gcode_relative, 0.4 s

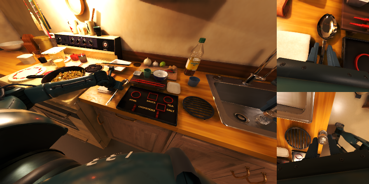R 403 -299 187, 1 0 -100, -91 -42 -1, 28. L 537 322 11, 65 -2 -76, -4 -100 -1, 24. Base. Head 20 42. Camera 108 29 422, 70 25 -67, 34 -94 0

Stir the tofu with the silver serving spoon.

T1 G91 G1 X0.0 Y0.0 Z0.0 A0.0 B0.0 C0.0 S18.9
T2 G91 G1 X-0.1 Y0.1 Z1.0 A0.0 B0.0 C0.0 S0.0
